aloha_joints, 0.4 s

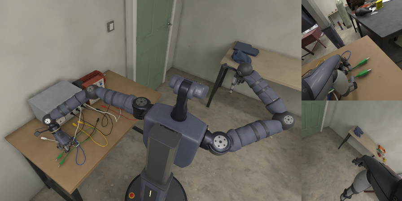R joints 118 47 -79 107 -95 96 -121, 505 -186 397, 0 0 -100, 100 0 0, 96, tips 15 -12 123, 21 106 124, 4 106 125, -13 107 122, -28 104 102. L joints 92 93 115 62 -141 -81 137, -256 596 26, -21 -2 -98, -6 100 0, 6, tips 18 -32 106, 18 -62 108, 6 -44 74, -10 -40 66, -21 -39 60. Torso joints 664. Base. Camera -583 -149 1107, 66 32 -68, 49 -87 7
[1.614, 1.622, 2.001, 1.081, -2.460, -1.417, 2.384, 0.06, 0.018, -0.032, 0.106, 0.018, -0.062, 0.108, 0.006, -0.044, 0.074, -0.010, -0.040, 0.066, -0.021, -0.039, 0.060, 2.056, 0.825, -1.371, 1.864, -1.650, 1.680, -2.118, 1.00, 0.015, -0.012, 0.123, 0.021, 0.106, 0.124, 0.004, 0.106, 0.125, -0.013, 0.107, 0.122, -0.028, 0.104, 0.102, 0.664, 0.000, 0.000, 0.000]

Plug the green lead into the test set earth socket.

[1.619, 1.627, 2.004, 1.080, -2.462, -1.410, 2.389, 0.06, 0.018, -0.031, 0.107, 0.018, -0.062, 0.108, 0.006, -0.043, 0.074, -0.010, -0.040, 0.067, -0.022, -0.039, 0.059, 2.057, 0.825, -1.371, 1.864, -1.650, 1.680, -2.117, 1.00, 0.015, -0.012, 0.123, 0.021, 0.106, 0.124, 0.004, 0.106, 0.125, -0.013, 0.107, 0.122, -0.028, 0.104, 0.102, 0.664, 0.000, 0.000, 0.000]
